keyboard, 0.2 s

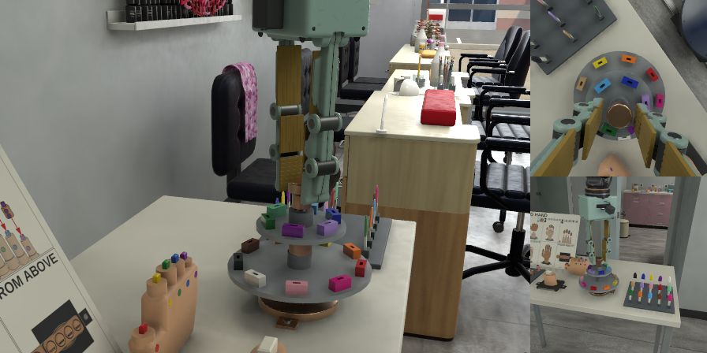R 46 202 701, 0 100 0, 49 0 -87, 44. Camera 1215, 0 28 96, 100 -2 0

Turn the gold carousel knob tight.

> q18
